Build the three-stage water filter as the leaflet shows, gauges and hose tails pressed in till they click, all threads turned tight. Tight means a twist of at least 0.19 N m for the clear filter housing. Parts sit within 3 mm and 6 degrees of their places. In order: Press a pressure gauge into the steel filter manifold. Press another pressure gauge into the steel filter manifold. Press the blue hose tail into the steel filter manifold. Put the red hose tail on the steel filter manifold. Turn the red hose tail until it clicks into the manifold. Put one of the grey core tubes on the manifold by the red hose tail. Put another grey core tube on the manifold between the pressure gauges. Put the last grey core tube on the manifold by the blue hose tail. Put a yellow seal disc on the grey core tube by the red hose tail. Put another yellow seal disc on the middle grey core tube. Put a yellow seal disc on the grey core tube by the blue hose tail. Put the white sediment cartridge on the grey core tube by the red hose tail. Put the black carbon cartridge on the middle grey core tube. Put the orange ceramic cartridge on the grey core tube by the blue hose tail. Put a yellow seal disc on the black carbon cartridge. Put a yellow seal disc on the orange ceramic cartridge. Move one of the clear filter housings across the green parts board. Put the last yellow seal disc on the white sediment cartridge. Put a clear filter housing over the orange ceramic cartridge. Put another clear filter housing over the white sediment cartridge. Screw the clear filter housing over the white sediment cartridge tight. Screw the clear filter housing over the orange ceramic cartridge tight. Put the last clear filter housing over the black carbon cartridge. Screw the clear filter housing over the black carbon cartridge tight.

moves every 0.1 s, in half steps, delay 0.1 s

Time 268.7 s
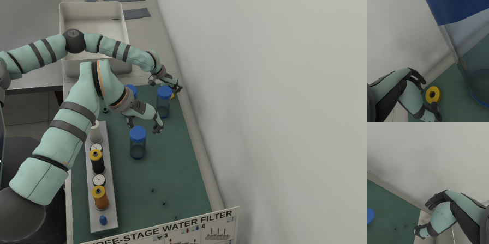C553 R497654356500600500600500495050t513508605i517571606m504570606e447627288 L521738458503599485403500476031t513491591i513431591m505464563e423684466

hold
hold
L496496501
hold
hold
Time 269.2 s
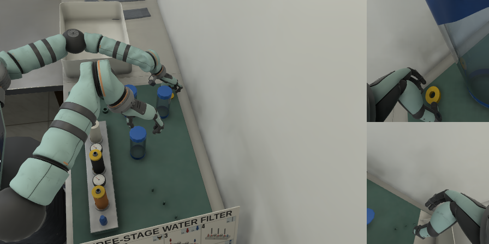C553 R497655356500600500600500495050t513508605i517571606m504570606e447627288 L521738458504599485403500476031t513491591i513431591m505464563e423684467

L498508498
L499520496t500498500i500502500
L499522496t500496499i500505500
L498520498502500500500
L496510499t501495500i501505500
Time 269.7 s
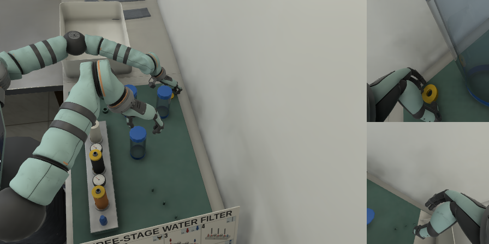C553 R497655356500600500600500495050t513508605i517571606m504570606e447627288 L521742458503599485403500476029t513489591i513432592m505464563e424686466

L496500499t501496500i501505500
hold
Lt500497500i500505500
Lt499500500i500501500
Lt499499500i500503499m500500499
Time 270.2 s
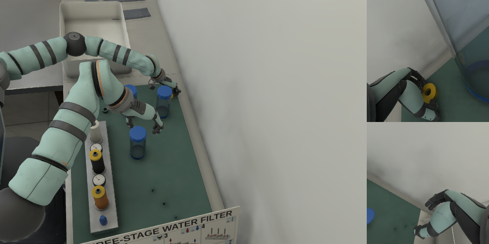C553 R497654356500600500600500495050t513508605i517571606m504570606e447627288 L521743458504599486403500476022t514486590i514438591m505464563e424687466

L498496498t500496499i501505498m500500497
L498490498t500494499i501506498
L498472498500502500500m500500497
L495452497500506500500t501493499i501508499m500500497
L489428494500510500500t501494499i501507499
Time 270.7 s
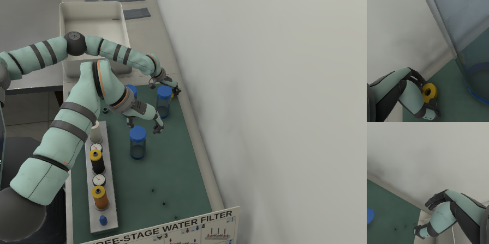C553 R497655356500600500600500495050t513508605i517571606m504570606e447627288 L521739458503599486403500477020t513484590i514439591m505464559e423685467

L482410491500514500500t500497499i500505499m500500497
L473402486500518500500t500498499i501504499
L466402477500522500500t500497499m500500498
L456406471498524500500t500496499i501506498m500500498e474458517
L450410466498524500500e472458517
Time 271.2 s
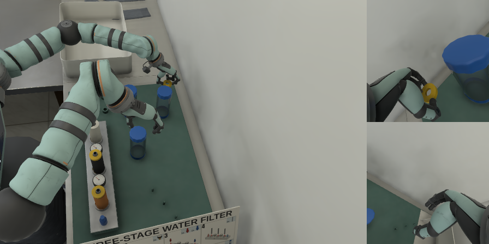C553 R497655356500600500600500495050t513508605i517571606m504570606e447627288 L516718455502599486400500491020t514484591i514439592m505463556e419676470

L440418459500524500500t500495499i501507498m500499498e468464518
L435426452500526502500t500494498i501508497
L430436445498526502500
L425448442498528502500m500499499
L424456438500528502500
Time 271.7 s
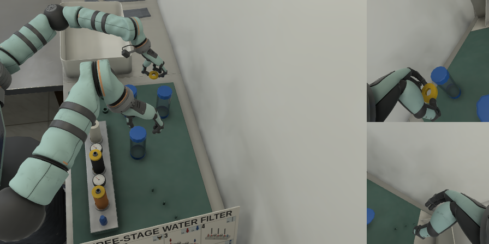C553 R497655356500600500600500495050t513508605i517571606m504570606e447627288 L500697444499599486401501514021t514484591i514439591m505463554e408666476

L423464432498528502500
L423472428498528502500
L423480428498528502500
L422488424498526500500
L424494422498526500500
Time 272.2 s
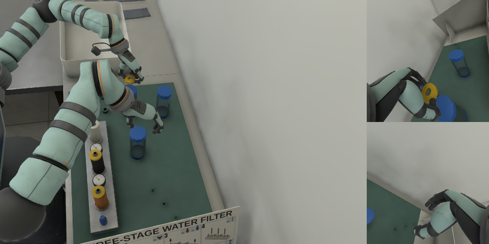C553 R497655356500600500600500495050t513508605i517571606m504570606e447627288 L477689424495599487409501542021t514484591i514439591m505462553e399662480

L428502421498526502500e498492498
L431508418498524502500e507490493
L435516416500522502500
L439522415500522502500
L450528419498520502500
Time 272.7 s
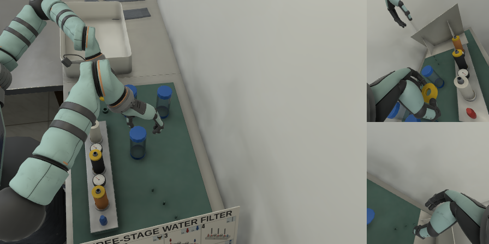C553 R497654356500600500600500495050t513508605i517571606m504570606e447627288 L460691404492599489419500559021t514484591i514439591m505462553e399660479

L466532429498516500500
L482534452
L492532477498504500500t500495498i501507498
L495518493i501506498
L498504498t500498499i501504499
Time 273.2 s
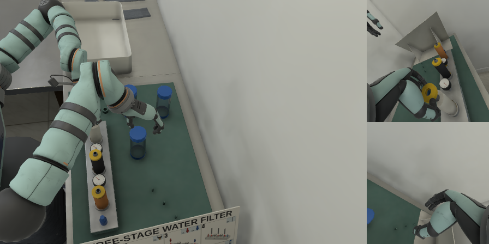C553 R497655356500600500600500495050t513508605i517571606m504570606e447627288 L452700389491599489427500568021t514484591i514439591m505462553e407662476

Lm500501501
Lm500501502
Li500504499
hold
hold
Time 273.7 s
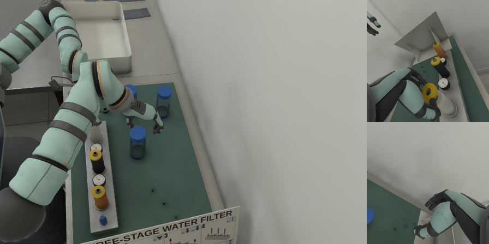C553 R497655356500600500600500495050t513508605i517571606m504570606e447627288 L452701389490599489427501569021t514484591i514439592m505463555e407662476

hold
L498504500
L500510502
L500512500
L498512498
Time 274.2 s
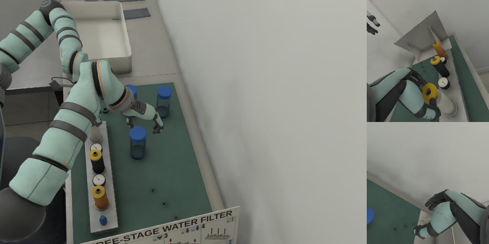C553 R497655356500600500600500495050t513508605i517571606m504570606e447627288 L453703389490599489427501569021t514484591i514439592m505463555e407664476

L498506498
hold
hold
L498506498
L498516498i501503499
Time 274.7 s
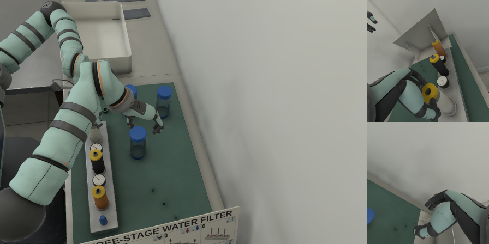C553 R497655356500600500600500495050t513508605i517571606m504570606e447627288 L452704389491599489427501569021t514484591i514439592m505463555e407665476

L498514500t500499500i500501500
L498506500t500501500i500499500
Lt500502500
L498498498t500503500i500498500
Lt500503500i500498500
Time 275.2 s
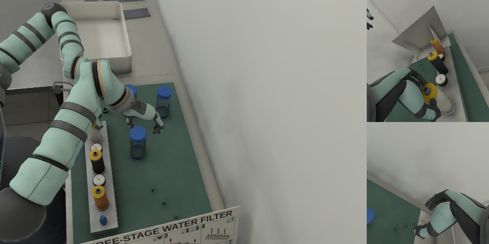C553 R497655356500600500600500495050t513508605i517571606m504570606e447627288 L452707389490599489427501569022t514485591i514437592m505463555e407666477

L498496498t498505500i499494499m500500501
L498488498i499494499m500501504
L498476498t499503500m500500505
L498470498m500500505
L498470498m500500504
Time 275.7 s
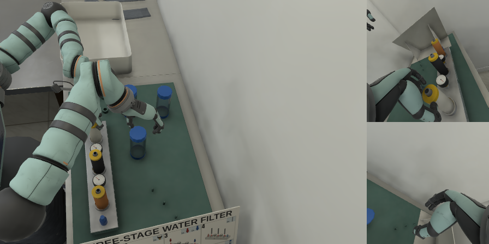C553 R497655356500600500600500495050t513508605i517571606m504570606e447627288 L452704389491599489427501569031t512491591i513431591m505463559e407664476

L498480498
hold
Lm500500501
hold
hold
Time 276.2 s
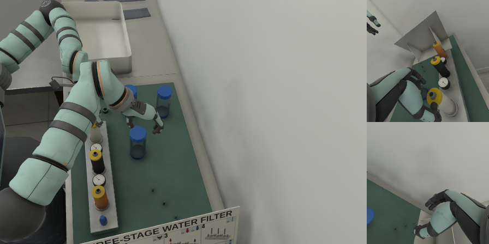C553 R497655356500600500600500495050t513508605i517571606m504570606e447627288 L452701389490599489427501569031t512491591i513430591m505463562e407663476

hold
R496492499 L498494498
R495482497e498490502 L498484498e500490498
R493470497500500498500e494476503 L496470499e495478497
R491456497e490462504 L494458499e493470495
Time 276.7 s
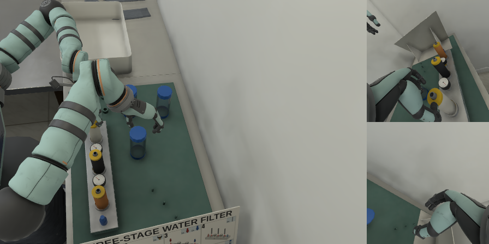C553 R497653356500600500600500495050t513508605i517571606m504570606e446626288 L453700389490599489427501569031t512491591i513430591m505463562e407662476

R493448497e491458508 L494450499e493464493
R496444499e491456510 L496444499502500498500e492460491
R498450500e491458510 L498450498e492460491
R500458498e493462507 L500456498500500500500e493462493
R502460498e495466505 L502460500e495466493
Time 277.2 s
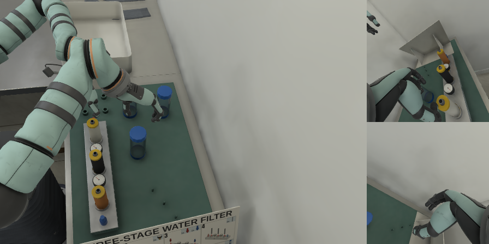C553 R496639356501600500600499495050t513508605i517571606m504570606e443613290 L451687389491599490427501569031t512491591i513430591m505463562e404651474

R500462498e495466505 L500462498e495468495
R498460498e495464505 L498460498e495466495
R498458498e497464507 L498458498e493464495
R498458500e497464507 L498458498e495462495
R498458500e497464507 L498458500e495464495
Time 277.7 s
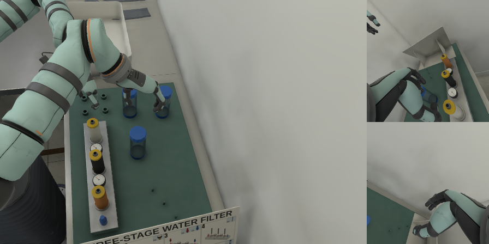C553 R496628356501600500600499495050t513508605i517571606m504570606e441603291 L452676389491599489427501569031t512491591i513430591m505463562e402640473

R500458498e497464507 L500456500e495464495
R502458498e497464507 L500458500e497464494
R500460498e499466506 L500460498500500502500e497464494
R498460500e499466506 L498460498e497466494
R500466500e501468506 L498464498e497470496
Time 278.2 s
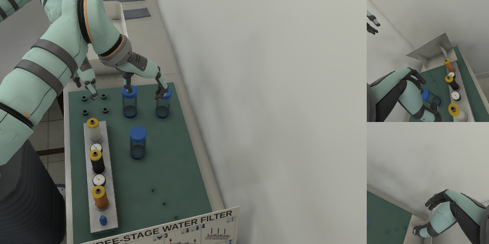C553 R497617356501600500600499495050t513508605i517571606m504570606e439592292 L452665389490599489427500569031t512491591i513430591m505463562e400630471

R500472498e502470502 L500472498e497474496
R500484498e504484501 L500482500
R500494498500500502500e507498503 L500492498
hold
hold
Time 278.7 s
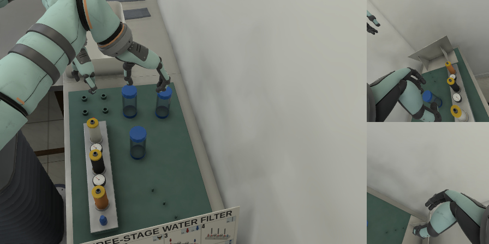C553 R497612356500600500600500495050t513508605i517571606m504570606e440586292 L452659389490599490427500569031t512491591i513430591m505463562e399624470

L498496500
hold
Li500500501
R496496499 Lt501502505i500496507m500500507
Lt503509511i502489513m499493524
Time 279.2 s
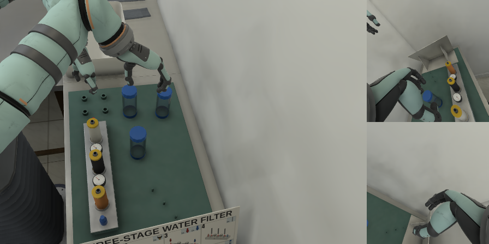C553 R497612356500600500600500495050t513508605i517571606m504570606e440586292 L452659390490599490427500569032t512491591i513430592m505463562e399624471

Lt502515512i503484512m498471539
Lt500517507i504486506m498452535
Lt499511503i504494502m499459521
Lt499505500i503497499m500469505
Lt499503500i502499500
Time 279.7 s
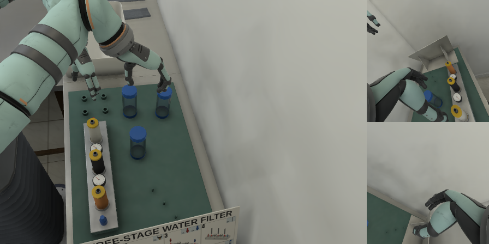C553 R497612356499600500600501495050t513508605i517571606m504570606e440586292 L453659389490599490427500569077t514508603i516412604m503425605e399624471

hold
Lm500497500
hold
R498496498t500499500i500501500m500502500 Lt500495501i500501500m500501500
R501490508500496498500t500493500i500507500m500507500 L504494510t500489501i500506501m500508500
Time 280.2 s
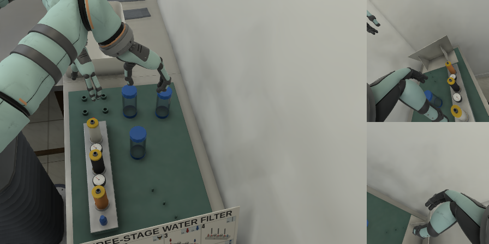C553 R497612356500600500600500495050t513508605i517571606m504570606e440586292 L453659389490599490427500569081t513511603i518411604m503410605e399624471

R508486523500492498500t500492500i500508500m500508500 L514492524t500491501i500507501m500511500
R513506538500484500500 L528506544500494500500t500493501i500507501m500505500
R517536550500474500500 L539528562504486497500i500505500m500505500
R514558548502468500500 L544546570507480495500t500495501m500501500
R506568535502464500500 L544558568509474494500t500501500i499500500m500501500
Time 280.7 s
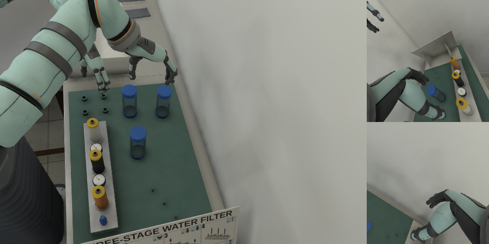C553 R501617366500600500599500511065t513500605i517578606m504578606e444592298 L460663401492599490423500563068t513500605i518420605m504420605e396628474

R500570524502464500500 L541566564511470494500t499500500i500501500m500501500
R495568517502464500500 L539568560511468492500t500496500i500504501m500502500
R492566514500464500500 L536572559509470492500t500489500i500508501m500504500
R492564514500464500500 L537572561509474494500t500502500i500499500m500501500
R491564516502464500500 L536570559507482495500t500504499i500497499m500499500
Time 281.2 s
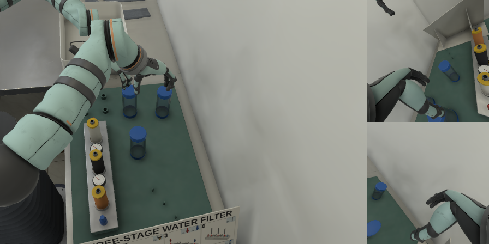C553 R501635372500600500591500541066t513500605i517578606m504578606e450602294 L471681418498600497409500542060t513496605i518424606m504422605e394634476

R490564514502464500500 L535566553i500496499
R488564512500464500500 L524558534m500499500
R486566513500464500500 L511544516
R484568511500464500500 L503524506
R484570511500464500500 L498508498
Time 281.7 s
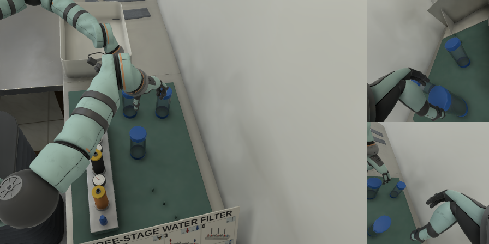C553 R498655377500600500569500572066t513500605i517578606m504578606e456619290 L479699430500600499406500535066t513500604i518422605m504421605e394644475

R484576513500466500500
R480584514500466502500
R480590514502470502500e507558503
R480594514502480500500e506556509
R482592511500490500500
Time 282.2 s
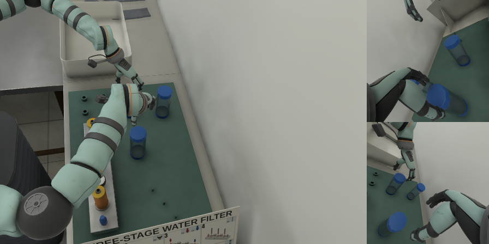C553 R494679381500600501544499590066t513500605i517578606m504578606e458635291 L479700430500600500406501535066t513500604i518422605m504421605e394645475

R485586509500496500500
R489568504
R494548499 L498496498
R498528498
hold
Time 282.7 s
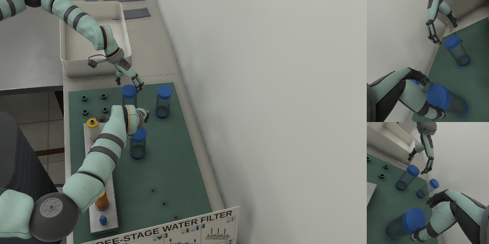C553 R491698383500600501542499591066t513500605i517578606m504578606e458645292 L479699430500600500406501535066t513500604i518422605m504421605e394645475

hold
hold
hold
hold
hold
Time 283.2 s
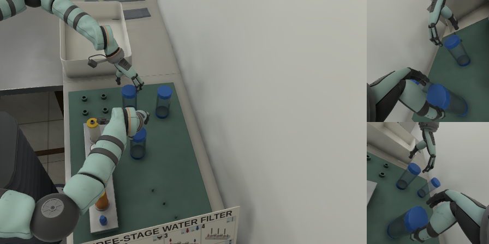C553 R491699383500600501542499591066t513500605i517578606m504578606e458646292 L479699430500600500406501535066t513500604i518422605m504421605e394645475

R497496496
hold
R498496498
hold
R498502498
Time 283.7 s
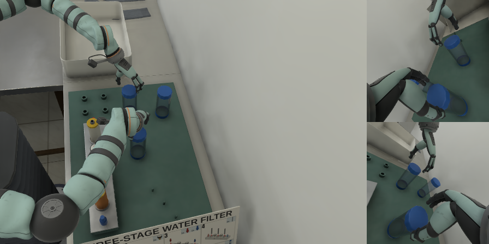C553 R491699383500600501542499591066t513500605i517578606m504578606e458645292 L479699430500600500406501535066t513500604i518422605m504421605e394645475

R498516500500500498500
R500530500498500498500t500504500i500498500m500496500
R500532500t500505500i500497500m500495500
R498526500i500497500
R498512498t500505500i500497500m500495500
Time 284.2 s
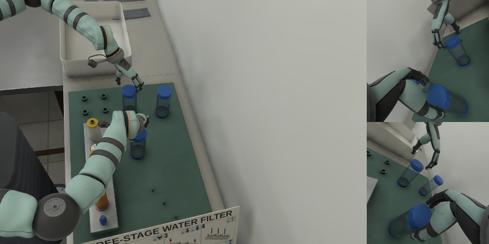C553 R492706384500600500542500591060t513503605i517576606m504575606e458650294 L479699430500600500406501535066t513500604i518422605m504421605e394645475

Rt500504500i500497500m500495500
Rt500505500i500497500m500495500
Rt500499500i500497500m500500499
R498498498i500496500
hold
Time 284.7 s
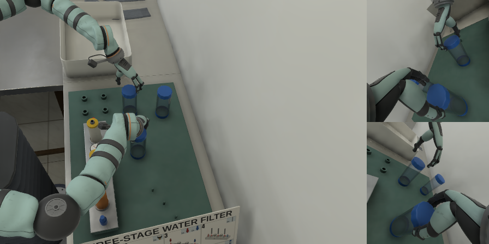C553 R492707384500600500542500591054t513506605i517573606m504572606e458650294 L479699430500600500406501535066t513500604i518422605m504421605e394645475

Rt500503500i500501500m500499500
Rt500513500i500496500m500496500
R495498497t501521498i500490499m500493499
Rt501523497i500486499m500492499
R498498498
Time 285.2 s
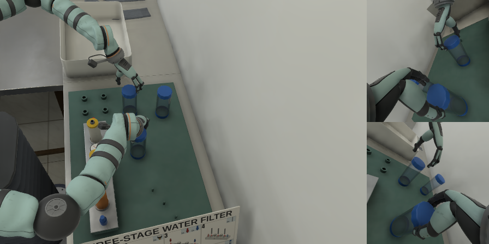C553 R491707383500600500542500591051t513508605i517572606m504571605e458650294 L479699430500600500406501535066t513500604i518422605m504421605e394645475

Rt501522497i500485499m500490499
hold
hold
R497486496
R497468492
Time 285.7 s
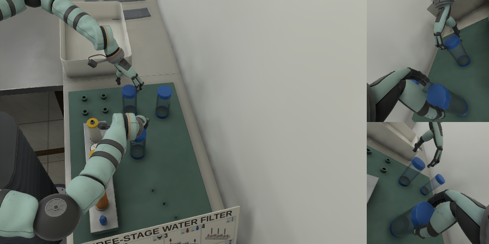C553 R491707383500600500542500591050t513508605i518571606m503571605e458649293 L479699430500600500406501535066t513500604i518422605m504421605e394645475

R490446479502496500500
R481430461502492500500
R472424444500486500500
R469424436500480500500
R468426432500476502500
